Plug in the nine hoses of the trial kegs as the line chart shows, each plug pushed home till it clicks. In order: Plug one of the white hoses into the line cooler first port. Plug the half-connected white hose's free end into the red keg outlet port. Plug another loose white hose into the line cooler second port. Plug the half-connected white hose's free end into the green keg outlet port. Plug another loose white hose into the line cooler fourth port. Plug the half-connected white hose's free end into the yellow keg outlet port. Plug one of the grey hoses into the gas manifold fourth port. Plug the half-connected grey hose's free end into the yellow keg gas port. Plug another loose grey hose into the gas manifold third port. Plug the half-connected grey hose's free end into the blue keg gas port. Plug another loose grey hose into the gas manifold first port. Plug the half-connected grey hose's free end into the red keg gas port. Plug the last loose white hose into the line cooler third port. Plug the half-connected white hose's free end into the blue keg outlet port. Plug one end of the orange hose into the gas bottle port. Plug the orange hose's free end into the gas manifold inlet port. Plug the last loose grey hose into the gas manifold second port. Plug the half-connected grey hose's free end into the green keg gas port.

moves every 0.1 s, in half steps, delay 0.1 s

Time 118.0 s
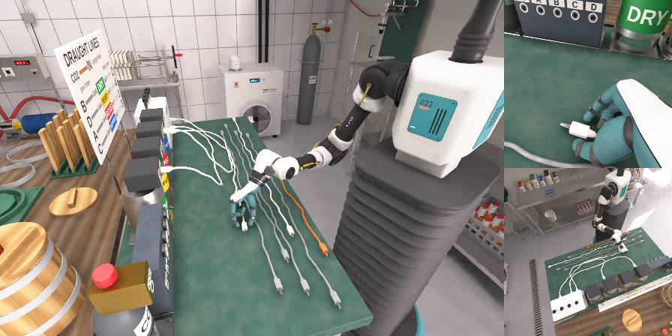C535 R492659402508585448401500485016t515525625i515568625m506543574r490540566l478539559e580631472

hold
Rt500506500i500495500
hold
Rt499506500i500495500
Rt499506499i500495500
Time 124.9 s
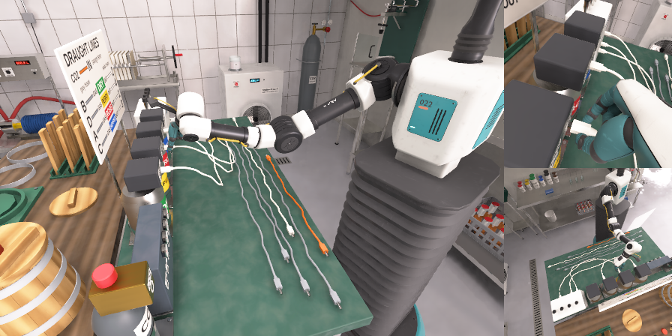C535 R427611448458591492482500598005t514534624i515561625m506545562r490543555l478542551e526595438

R482496491499506503500t508530487i506469485
R482496489499506503500t509532484i507466482
R487496492i507467483
Rt507533484
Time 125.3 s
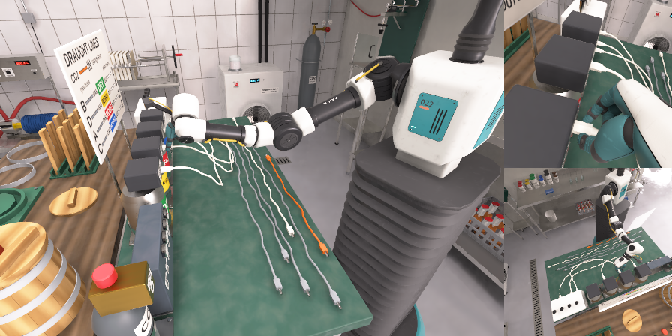C535 R425610447458591495487500599003t512535623i515561625m506545562r490543555l478542551e525591435

hold
hold
R489496493
hold
hold
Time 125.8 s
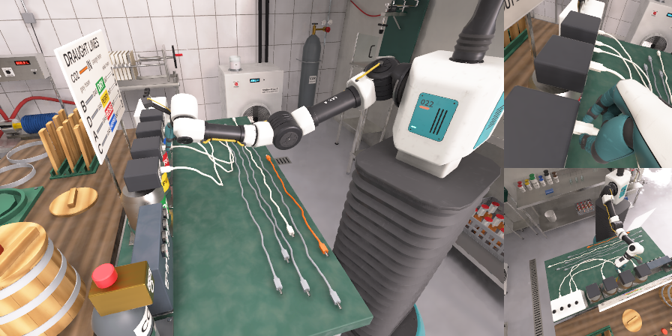C535 R424610447458591495488500599003t510536623i515562625m506545562r490543555l478542551e524590434

R497498499501488502500
R503498501500478500500t507525490i505474489
R503498501500482500500t502509497i502491497
Rt498499500i500501500
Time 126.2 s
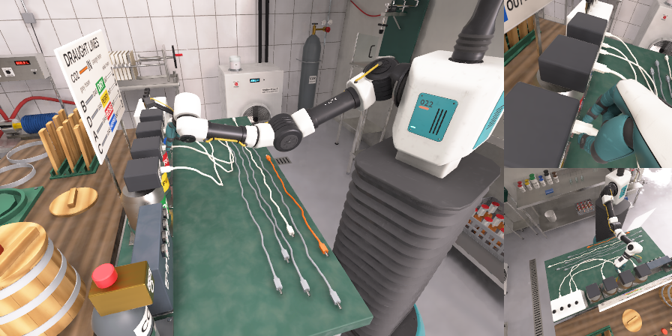C535 R425610447459591492480500598004t512535624i515561625m506545562r490543555l478541551e525593437

Rt498498499i500503500
Rt499496500i500505500
Rt502492500i500506500m500499505r500498504l500499504
Rt503493501m500499504r500499503l500499503
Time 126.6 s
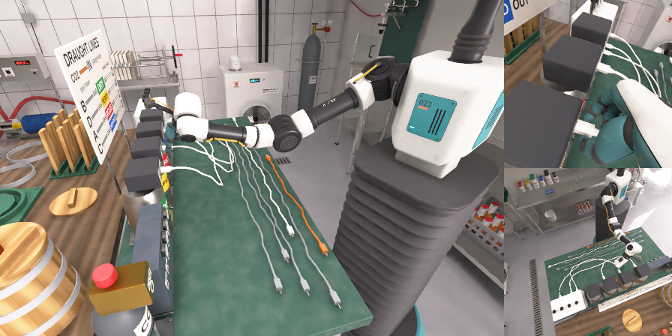C535 R424611447459591491478500598010t510531623i515566625m506545563r490543555l478541551e526594438

Rt504496501i500501500m500500506r500498507l501498506
R504494501m500500506r500499504l500499503
R507488502m500500503l500500503
R513480502m500500502r500500502l500500502
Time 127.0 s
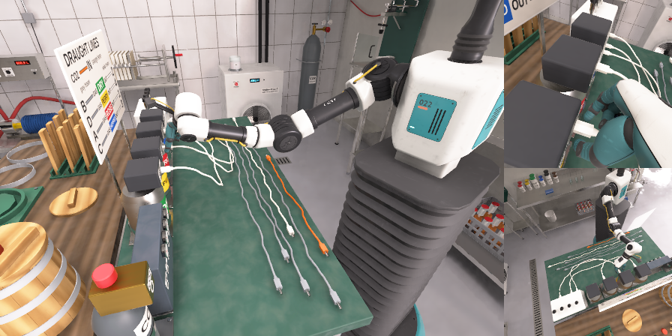C535 R424610447458591491478500598016t514526624i515569625m506544570r490540562l478539556e526594438

R525466505m500500502r500500502l501499502
R538454507r500500502l501499502
R553448508498496501500m500500502r500500502
R565452506498492501500m500500502r500500502
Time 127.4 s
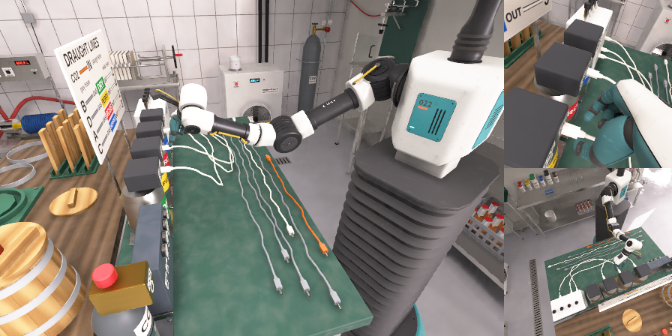C535 R430604448458590491478500598016t515526624i515569625m507544572r490540564l479539559e527596440

R571464492498482501500
R570480475498472501500
R565500466498464501500
R560516464498462501500
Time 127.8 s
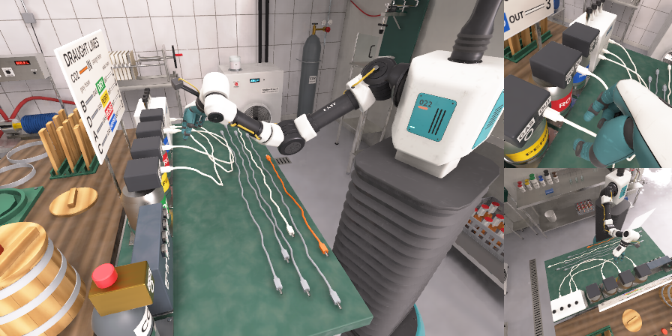C535 R444598446459590483464501593016t515526624i515569625m507544574r490540566l479539559e531604449

R556530465498460501500
R554540466496460501500
R554544466496460501500
R554544466496460501500
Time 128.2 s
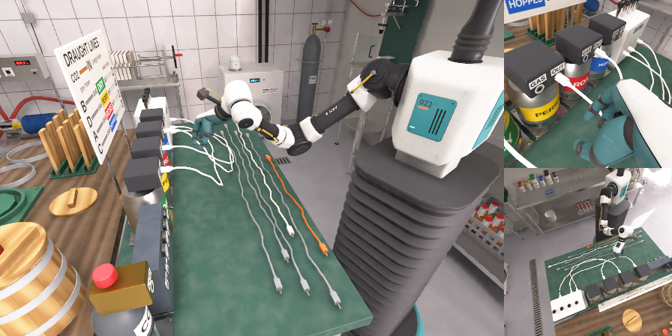C535 R455605438464589472439501580016t515526624i515569625m507544574r490540566l479539559e541613462

R553544464496460501500
R552544464496460501500
R552544464496458501500
R552544464496458501500
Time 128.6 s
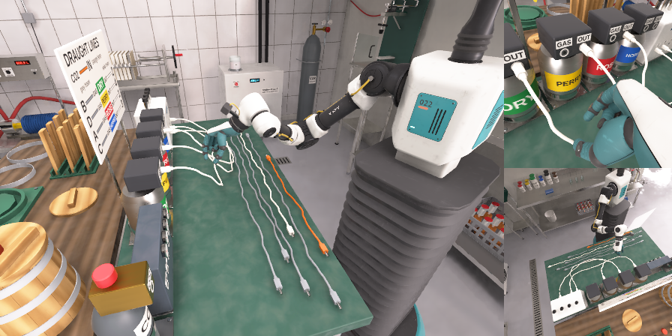C535 R466615431473588461419502559016t515526624i515569625m507544574r490540566l479539559e551616477

R552544464496460501500
R552544464496462501500
R550542465496462501500
R546540466496464501500
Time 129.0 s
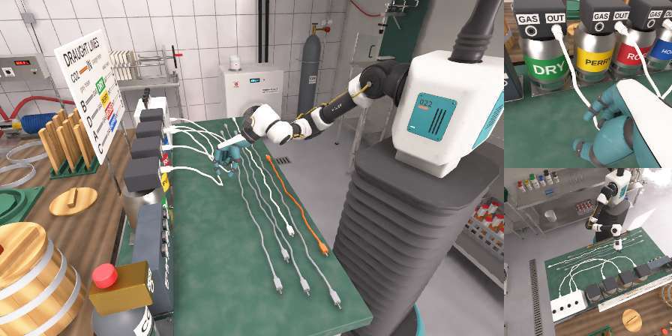C535 R477625424485587453406502534016t515526624i515569625m507544574r490540566l479539559e560613492

R534530474498472501500
R522518482498482501500
R510506491
R503500495
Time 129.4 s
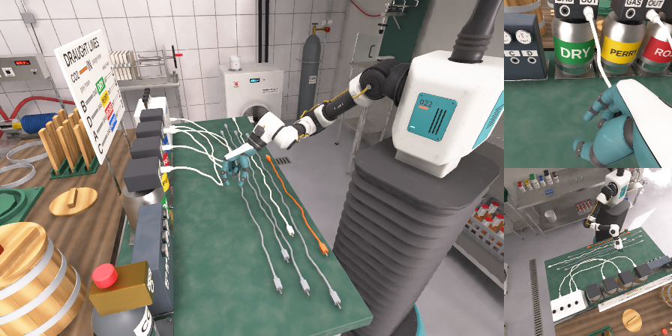C535 R484631420493586450401502517016t515526624i515569625m507544574r490540566l479539559e565611497

hold
hold
R501498497 B501503500
B505513501
B510526501
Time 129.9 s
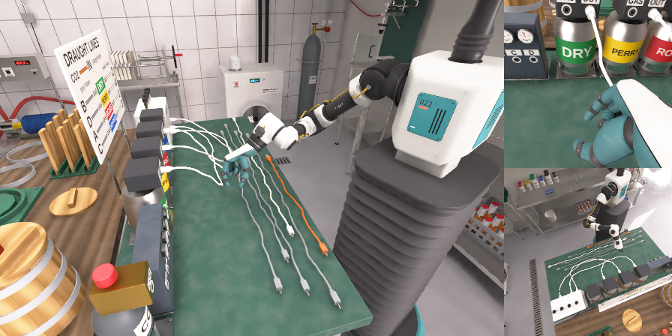C535 R484631419493586449401502517016t515526624i515569625m507544574r490540566l479539559e565611497

B515539501
B519548502
B521555502
B522559502
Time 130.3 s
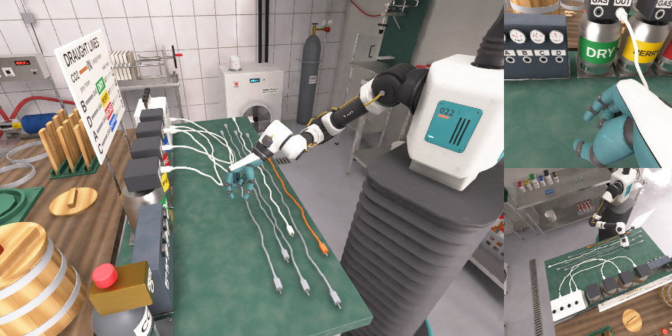C535 R489630400493586449401501516016t515526624i515569625m507544574r490540566l479539559e569612481

B521557502
B520552503
B517543502
B512532501
